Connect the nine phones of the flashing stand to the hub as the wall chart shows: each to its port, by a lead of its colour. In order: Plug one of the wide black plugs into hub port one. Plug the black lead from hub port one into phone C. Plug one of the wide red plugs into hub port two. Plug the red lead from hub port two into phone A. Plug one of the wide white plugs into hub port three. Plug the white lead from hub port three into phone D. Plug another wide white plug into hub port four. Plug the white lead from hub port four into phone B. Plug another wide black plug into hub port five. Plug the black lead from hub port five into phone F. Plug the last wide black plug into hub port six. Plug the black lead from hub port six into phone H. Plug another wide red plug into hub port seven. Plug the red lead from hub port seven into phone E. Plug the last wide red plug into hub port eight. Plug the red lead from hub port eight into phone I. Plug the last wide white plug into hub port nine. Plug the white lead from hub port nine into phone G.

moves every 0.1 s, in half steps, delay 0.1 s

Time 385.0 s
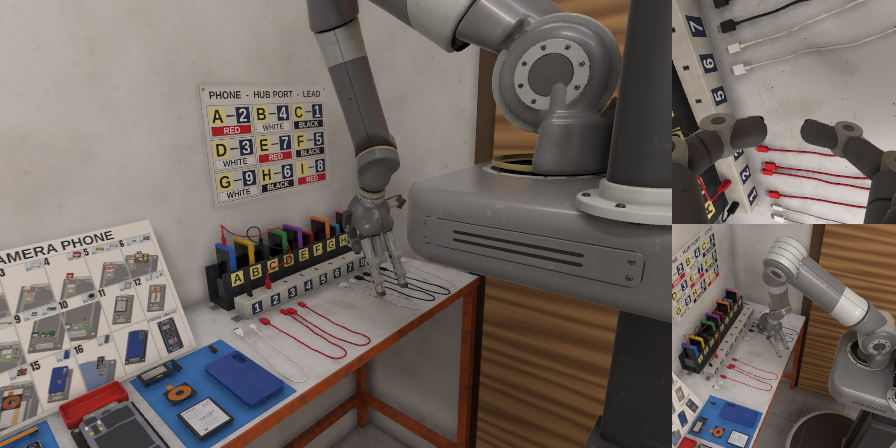C515 R511586489490593536548536420026t500474657i530625657m500524660r470625656e496436421

R494514517509470485500
R493514519509470485500
R493514519508470486500
R493514519508470486500
R494514522509472485500
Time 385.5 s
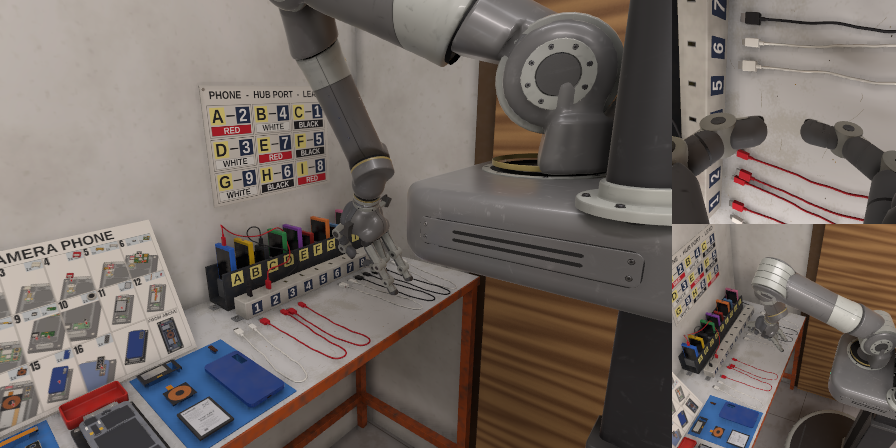C515 R509590494492591540574533441026t500474657i530625657m500524660r470625656e486446417

R491514523509472485500
R491514523509472485500
R493514524508472484500
R493514524508472484500
R490514524508470484500
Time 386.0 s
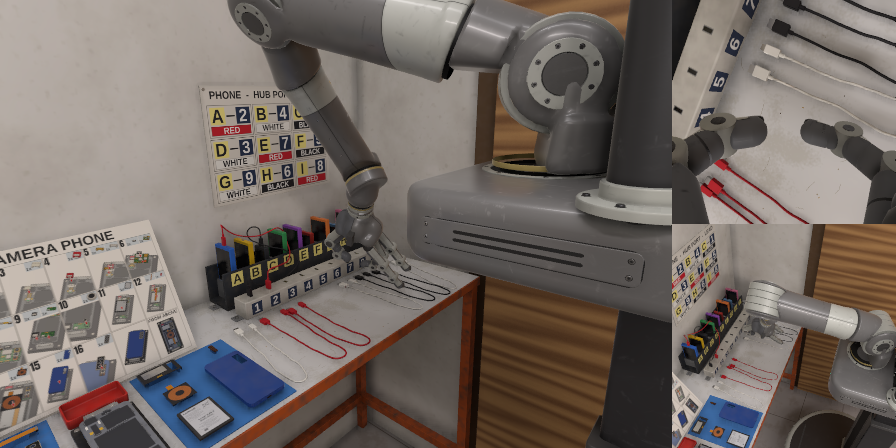C515 R507594501494589545592523467026t500474657i530625657m500524660r470625656e477459412

R491514527508470484500
R490514529508472484500
R490514529508472484500
R489514531508472484500
R488514535509474482500
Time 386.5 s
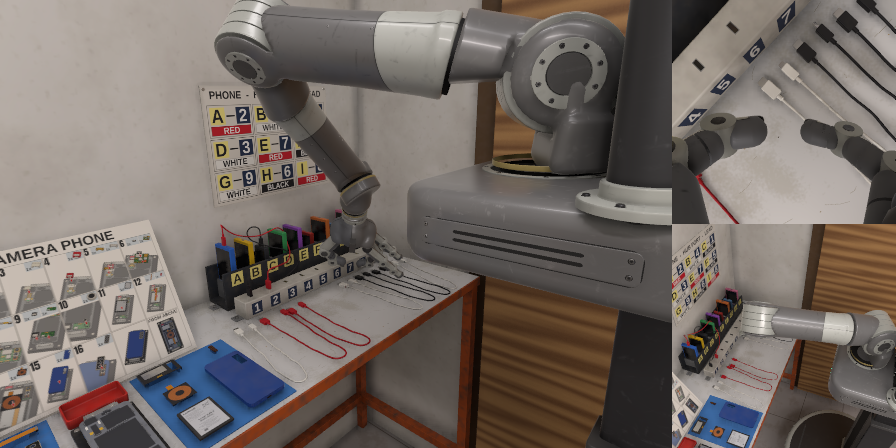C515 R504598509495587549600508496026t500474657i530625657m500524660r470625656e472473409

R487516534507474481500
R489520531505476484500
R493526524504482489500
R495530516505488491500
R495530509503492495500
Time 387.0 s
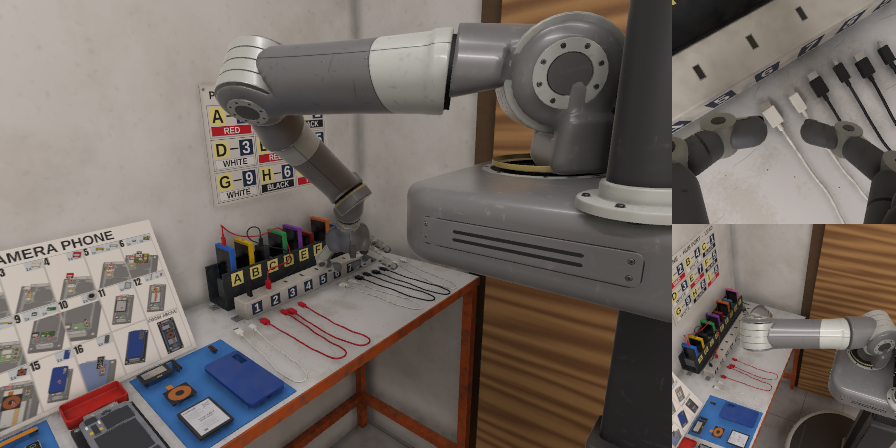C515 R501604517497585552598493518026t500474657i530625657m500524660r470625657e470487408

R498524503
R501518503
R502510501
hold
hold
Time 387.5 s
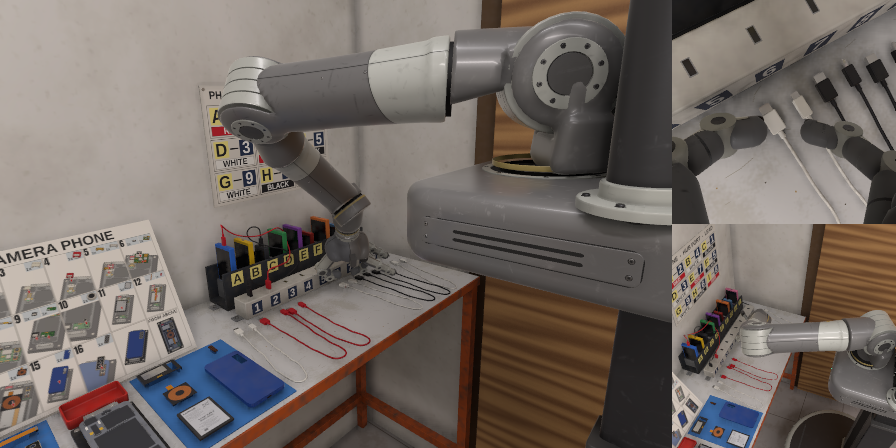C515 R501610518497585553598491520026t500474657i530625657m500524660r470625657e469494408

hold
R500504500
R500510500
R500518500
R502524501500502500500
R502524501
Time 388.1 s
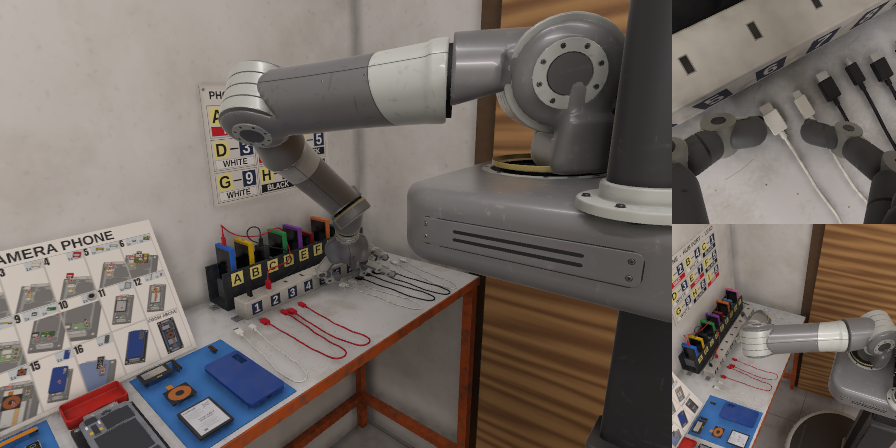C515 R501612518497585553598491520026t500474657i530625657m500524660r470625657e470495409

R500520500
R498514499
R500510500
R500506500
Rt500499501
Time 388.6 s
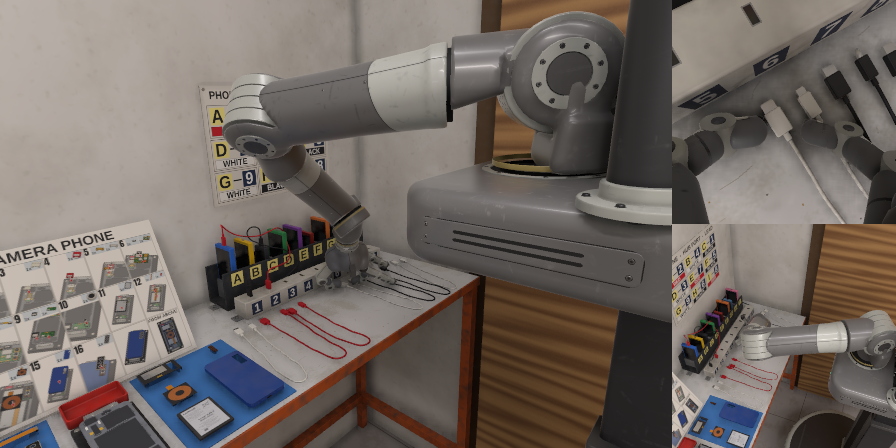C515 R501617518497585553598491519026t500474657i530625657m500524660r470625657e470499409

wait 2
Rt500504502m500496500
Rt500504501m500495500
Rt500504501m500495500
Rt500504500m500495500
Rm500495500
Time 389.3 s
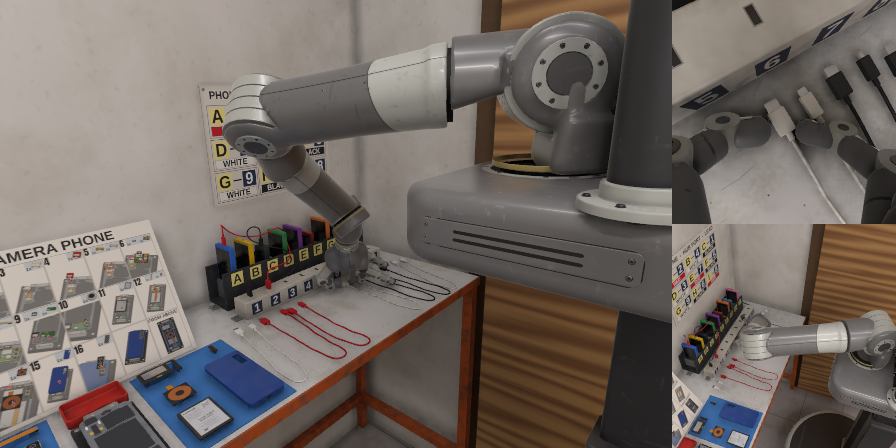C515 R500617518497585553598492519018t500478657i530625657m500519660r470625657e470499409

Rt500498500m500499500
Rt500501499i500497502m500495497r500498502
Ri500496503r500497503
Rt500503499i500495504m500495498r500496503
Ri500495504r500497503
Rm500496499r500497503
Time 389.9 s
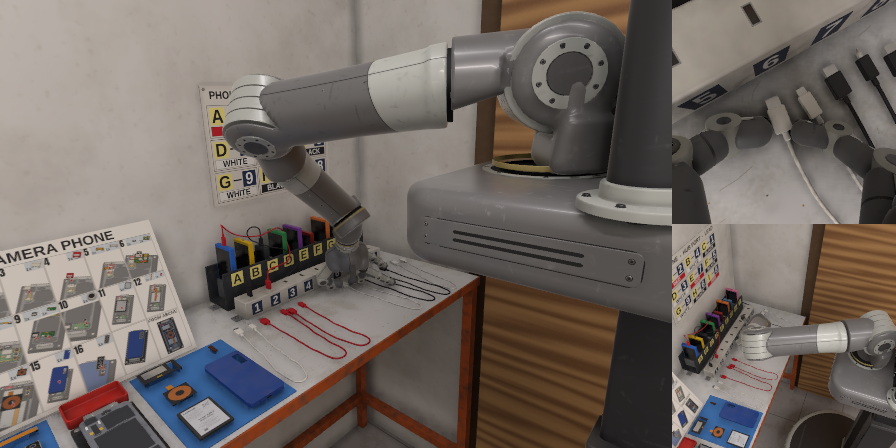C515 R501617518497585553598491519013t500478657i530621660m500515658r470623658e470499409

Rt500503500i500496504m500496499r500494505
Rt500504499i500496503m500495498r500496503
Ri500507494m500494498r500503497
Rr500506495
R497502501501500503500i500510492r500505496
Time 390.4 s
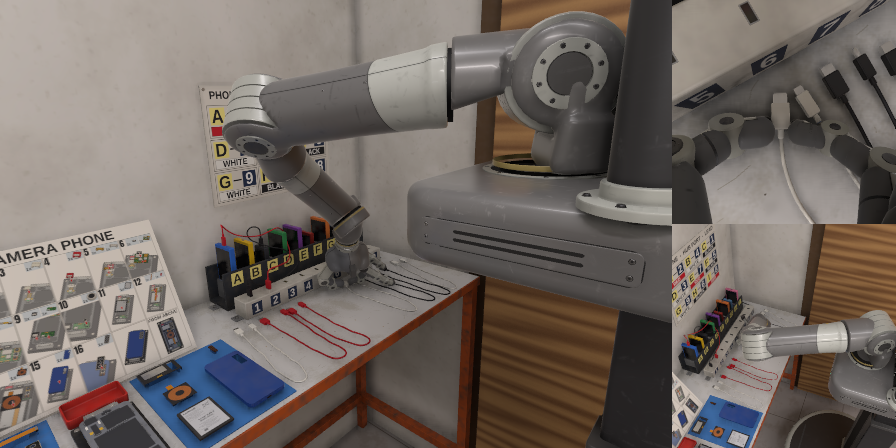C515 R501617518498585553598490519009t500480657i530616664m500513659r470620661e470499409

Rr500505496
R500502500r500504496
Rr500501499
hold
hold
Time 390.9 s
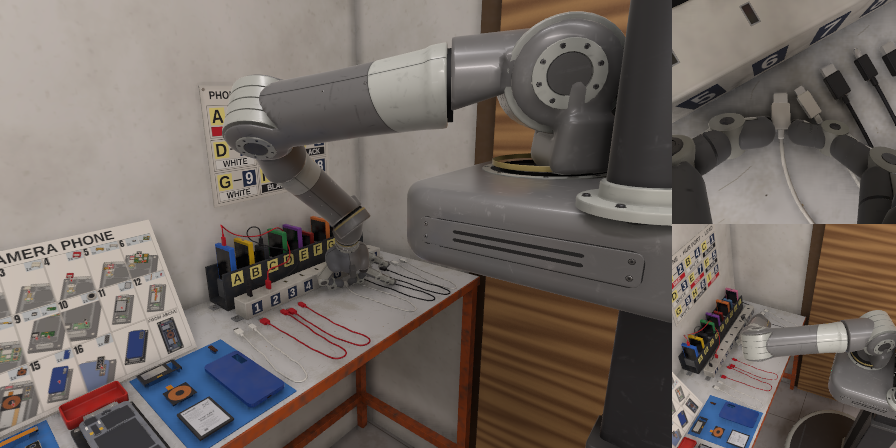C515 R501617518497585553598491519009t500481657i530626656m500513659r470624658e470500409

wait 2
R500494500
R500486500
R500476500
R500470500
R500464500e499464502
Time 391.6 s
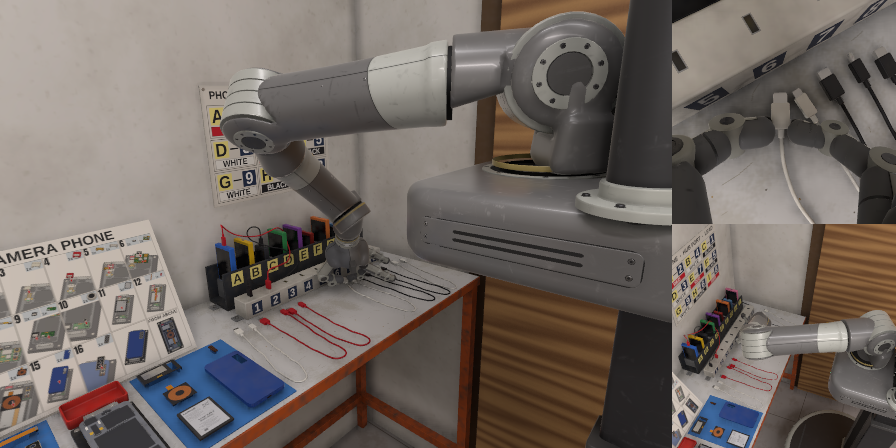C515 R501613518497585553598491519009t500481657i530626656m500513659r470624658e470497409

R500464500
R500478500
hold
hold
hold
R502496501501504503500
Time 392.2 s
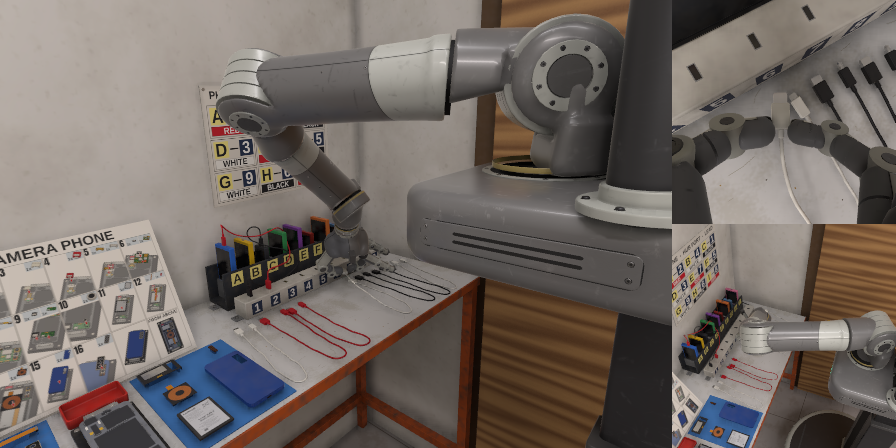C515 R501607518497585553598491519009t500481657i530626656m500513659r470624658e469491408

R501492503501508505500
R500490504502514508500
R500486504503520511500
R501482505503526514500
R501478505504530516500
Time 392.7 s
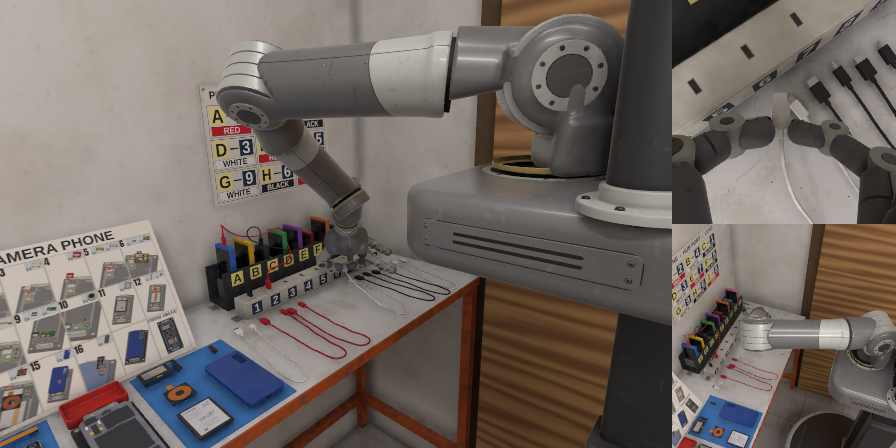C515 R501605519498584555600497508009t500481657i530626656m500513659r470624658e470488409

R501478505503530518500
R502478508503530518500
R503478507504530516500
R501478505503530518500
R499474506503530518500
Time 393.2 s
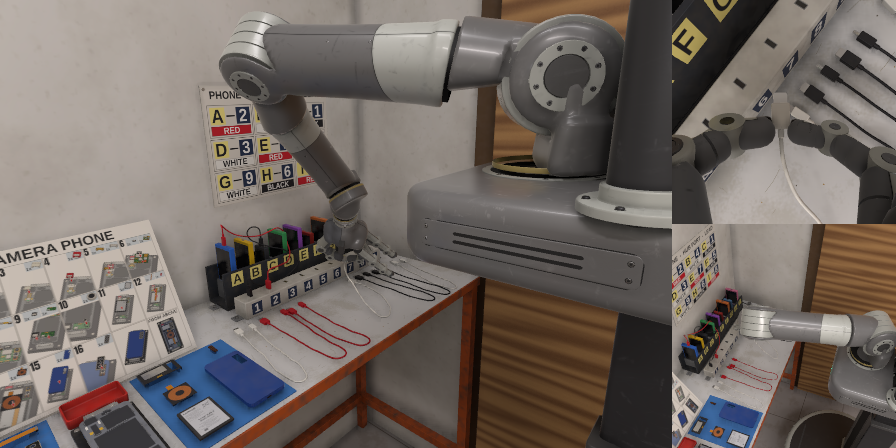C515 R501599521500581558597514479009t500481657i530626656m500513659r470624658e472478412

R499472506503530518500
R500472504501530517500
R498472503501530517500
R497470505500530519500
R498468503499530518500
